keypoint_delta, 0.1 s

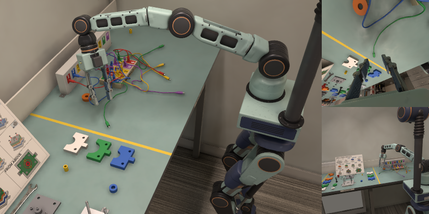R -231 896 1030, 18 91 -37, 79 9 60, 48. Base. Camera 1928, 0 68 74, 100 0 0

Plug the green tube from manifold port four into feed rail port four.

R501530478498500497518488483 B500500500
